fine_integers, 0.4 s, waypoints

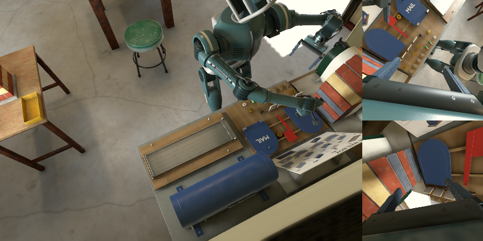R 511 181 933, -12 59 -80, -6 -81 -58, 110. L 299 222 1085, -2 -41 -91, -91 -37 19, 110. Base. Camera 831 -635 2023, -47 13 -87, 42 90 -9
51061,18052,93270,-25090,309,1789,11000,29859,22159,108527,23194,-14975,2972,11000,0,0,0

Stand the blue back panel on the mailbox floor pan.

52998,16765,90210,-25328,268,1232,7000,31279,23517,108048,23114,-16708,3181,7000,-11,-1,0
